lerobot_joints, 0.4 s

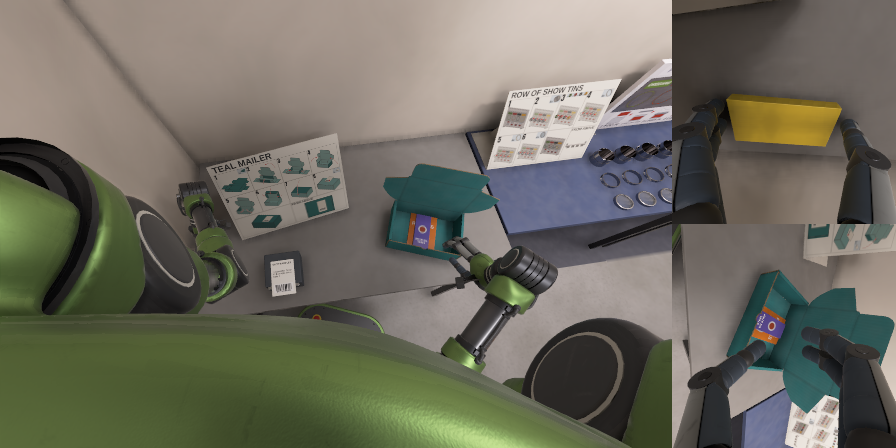R joints 24 -21 129 5 -106 -63, 380 -248 229, 54 45 -71, 54 46 71, 39, tips 0 -29 145, 12 27 147, -12 27 146. L joints 46 10 65 -23 -109 -23, 297 529 19, -5 13 -99, -93 -37 0, 126, tips 0 73 146, 12 -72 147, -12 -72 147. Torso joints 787. Base. Camera 88 15 968, 37 9 -92, 24 -97 0
{"right_j1.pos": 24.2, "right_j2.pos": -21.0, "right_j3.pos": 129.4, "right_j4.pos": 4.6, "right_j5.pos": -106.1, "right_j6.pos": -63.0, "right_grip.pos": 31, "right_thumb_x.pos": 0.0, "right_thumb_y.pos": -28.8, "right_thumb_z.pos": 145.2, "right_index_x.pos": 11.5, "right_index_y.pos": 27.2, "right_index_z.pos": 146.7, "right_middle_x.pos": -11.5, "right_middle_y.pos": 27.4, "right_middle_z.pos": 146.2, "left_j1.pos": 46.1, "left_j2.pos": 10.1, "left_j3.pos": 64.7, "left_j4.pos": -22.7, "left_j5.pos": -108.9, "left_j6.pos": -22.5, "left_grip.pos": 100, "left_thumb_x.pos": 0.0, "left_thumb_y.pos": 73.5, "left_thumb_z.pos": 146.0, "left_index_x.pos": 11.5, "left_index_y.pos": -72.4, "left_index_z.pos": 147.1, "left_middle_x.pos": -11.5, "left_middle_y.pos": -72.1, "left_middle_z.pos": 147.2, "t1.pos": 787.2, "forward.pos": 0.0, "left.pos": 0.0, "turn_left.pos": 0.0}

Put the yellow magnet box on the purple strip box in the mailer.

{"right_j1.pos": 24.2, "right_j2.pos": -21.1, "right_j3.pos": 129.4, "right_j4.pos": 4.6, "right_j5.pos": -106.1, "right_j6.pos": -63.0, "right_grip.pos": 31, "right_thumb_x.pos": 0.0, "right_thumb_y.pos": -28.9, "right_thumb_z.pos": 145.2, "right_index_x.pos": 11.5, "right_index_y.pos": 28.0, "right_index_z.pos": 146.5, "right_middle_x.pos": -11.5, "right_middle_y.pos": 27.0, "right_middle_z.pos": 146.3, "left_j1.pos": 50.0, "left_j2.pos": 12.7, "left_j3.pos": 60.8, "left_j4.pos": -20.0, "left_j5.pos": -108.6, "left_j6.pos": -28.4, "left_grip.pos": 100, "left_thumb_x.pos": 0.0, "left_thumb_y.pos": 73.4, "left_thumb_z.pos": 146.1, "left_index_x.pos": 11.5, "left_index_y.pos": -72.0, "left_index_z.pos": 147.3, "left_middle_x.pos": -11.5, "left_middle_y.pos": -72.3, "left_middle_z.pos": 146.2, "t1.pos": 787.2, "forward.pos": 0.0, "left.pos": 0.1, "turn_left.pos": 0.0}
